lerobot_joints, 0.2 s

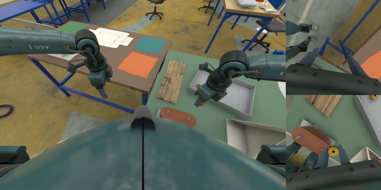R joints 102 64 -117 127 -96 74 -146, 350 -254 1009, 0 -1 -100, 48 -88 1, 29. L joints 100 44 -109 113 -88 76 -20, 414 166 1034, 0 0 -100, 100 4 0, 86. Torso joints 503. Base. Head 0 55. Camera 101 0 1419, 57 0 -82, 0 -100 0
{"right_j1.pos": 102.1, "right_j2.pos": 64.2, "right_j3.pos": -116.9, "right_j4.pos": 127.5, "right_j5.pos": -96.0, "right_j6.pos": 74.4, "right_j7.pos": -146.0, "right_grip.pos": 26, "left_j1.pos": 100.0, "left_j2.pos": 43.6, "left_j3.pos": -108.9, "left_j4.pos": 112.9, "left_j5.pos": -88.0, "left_j6.pos": 76.1, "left_j7.pos": -19.8, "left_grip.pos": 78, "t1.pos": 502.5, "forward.pos": 0.0, "left.pos": 0.0, "turn_left.pos": 0.0, "pan.pos": 0.1, "tilt.pos": 55.0}

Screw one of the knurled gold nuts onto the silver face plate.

{"right_j1.pos": 101.5, "right_j2.pos": 63.1, "right_j3.pos": -116.9, "right_j4.pos": 132.5, "right_j5.pos": -97.6, "right_j6.pos": 74.3, "right_j7.pos": -148.2, "right_grip.pos": 0, "left_j1.pos": 100.0, "left_j2.pos": 43.6, "left_j3.pos": -108.9, "left_j4.pos": 113.0, "left_j5.pos": -88.0, "left_j6.pos": 76.1, "left_j7.pos": -19.8, "left_grip.pos": 78, "t1.pos": 502.5, "forward.pos": 0.0, "left.pos": 0.0, "turn_left.pos": 0.0, "pan.pos": 0.1, "tilt.pos": 55.0}
